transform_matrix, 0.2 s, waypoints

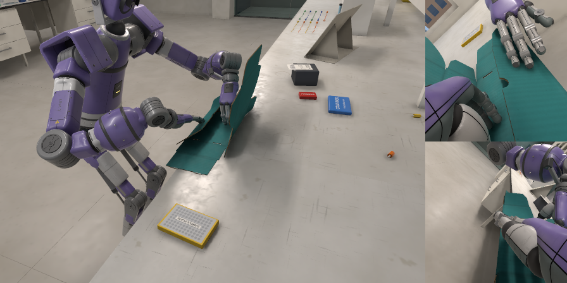R 410 -128 900, 17 15 -97, 9 98 17, 26, tips 55 104 74, 27 145 95, 4 145 110, -15 140 102. L 513 41 918, 11 1 -99, -18 98 -1, 39, tips 15 -20 125, 21 -74 126, 4 -74 125, -12 -75 122. Base. Camera 836 -922 1479, -31 77 -55, 93 36 -2
right matrix: -0.982 0.086 0.169 0.410 0.112 0.982 0.155 -0.128 -0.152 0.171 -0.973 0.900; gripper: 0.026; thumb: 0.055 0.104 0.074; index: 0.027 0.145 0.095; middle: 0.004 0.145 0.110; ring: -0.015 0.140 0.102
left matrix: -0.978 -0.180 0.107 0.513 -0.180 0.984 0.005 0.041 -0.106 -0.014 -0.994 0.918; gripper: 0.039; thumb: 0.015 -0.020 0.125; index: 0.021 -0.074 0.126; middle: 0.004 -0.074 0.125; ring: -0.012 -0.075 0.122
base: 0.000 0.000 0.000

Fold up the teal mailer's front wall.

right matrix: -0.992 0.118 0.050 0.392 0.122 0.990 0.075 -0.135 -0.041 0.081 -0.996 0.916; index: 0.027 0.146 0.095; middle: 0.003 0.145 0.110; ring: -0.017 0.117 0.118
left matrix: -0.979 -0.181 0.096 0.513 -0.181 0.983 0.006 0.041 -0.096 -0.011 -0.995 0.905; gripper: 0.042; thumb: 0.019 -0.018 0.125; index: 0.021 -0.077 0.126; middle: 0.003 -0.074 0.125
